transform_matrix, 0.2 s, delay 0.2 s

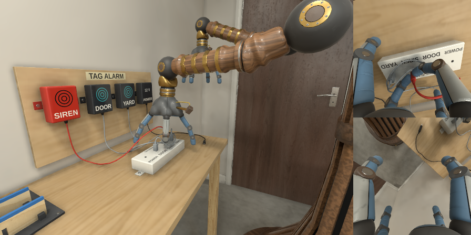R 584 43 292, 1 3 -100, 95 30 2, 195, tips 0 -110 179, 109 0 179, 0 109 179, -109 0 179. L 444 399 59, 4 7 -100, -81 58 1, 7, tips 0 13 162, 114 0 177, -1 -13 163, -115 0 177. Base. Camera -78 767 302, 75 -62 -23, -64 -77 -1
right matrix: -0.301 0.954 0.012 0.584 0.953 0.300 0.027 0.043 0.022 0.020 -1.000 0.292; gripper: 0.195; thumb: 0.000 -0.110 0.179; index: 0.109 0.000 0.179; middle: 0.000 0.109 0.179; ring: -0.109 0.000 0.179
left matrix: -0.580 -0.813 0.038 0.444 -0.811 0.582 0.066 0.399 -0.076 0.007 -0.997 0.059; gripper: 0.007; thumb: 0.000 0.013 0.162; index: 0.114 0.000 0.177; middle: -0.001 -0.013 0.163; ring: -0.115 0.000 0.177
base: 0.000 0.000 0.000

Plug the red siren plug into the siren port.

right matrix: -0.301 0.954 0.012 0.585 0.953 0.300 0.027 0.043 0.022 0.020 -1.000 0.291
left matrix: -0.580 -0.814 0.039 0.445 -0.811 0.581 0.064 0.400 -0.075 0.006 -0.997 0.056; gripper: 0.000; thumb: 0.000 0.005 0.156; index: 0.115 0.000 0.177; middle: 0.000 0.000 0.152
